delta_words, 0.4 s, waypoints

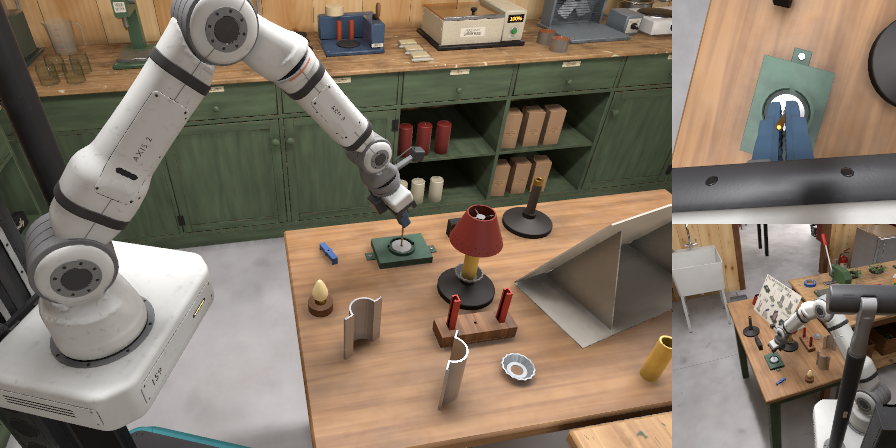R 144 637 859, 39 90 22, 49 0 -87, 3. Base. Camera 735, -1 60 80, 100 1 0

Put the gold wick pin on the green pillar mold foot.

R down 4 tipnear 1 open 19 B500500500
